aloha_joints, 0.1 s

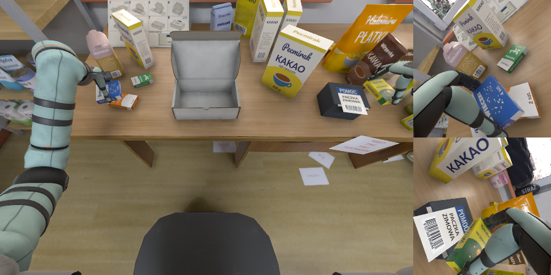R joints 25 74 10 93 86 -85 16, 546 -539 905, 5 -28 -96, 99 16 1, 81, tips 12 -14 102, 18 89 104, 3 86 106. L joints 42 38 2 102 61 -118 70, 596 351 848, 1 0 -100, -95 -32 -1, 77, tips 13 8 104, 18 -82 105, 4 -82 105. Torso joints 158. Base. Head 0 48. Camera 192 -1 1250, 47 0 -88, 0 -100 0
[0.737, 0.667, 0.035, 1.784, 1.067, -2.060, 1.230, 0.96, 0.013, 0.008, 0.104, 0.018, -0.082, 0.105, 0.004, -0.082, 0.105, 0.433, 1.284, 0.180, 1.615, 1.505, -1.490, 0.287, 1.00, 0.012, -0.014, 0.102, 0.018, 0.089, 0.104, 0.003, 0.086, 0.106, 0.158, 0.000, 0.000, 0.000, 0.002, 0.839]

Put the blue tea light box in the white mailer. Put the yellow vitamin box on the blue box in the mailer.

[0.762, 0.600, -0.012, 1.897, 1.125, -2.228, 1.363, 0.77, 0.013, -0.005, 0.107, 0.017, -0.074, 0.107, 0.004, -0.076, 0.105, 0.452, 1.297, 0.126, 1.779, 1.494, -1.557, 0.497, 0.91, 0.012, 0.001, 0.106, 0.018, 0.083, 0.106, 0.003, 0.083, 0.106, 0.157, 0.000, 0.000, 0.000, 0.003, 0.839]
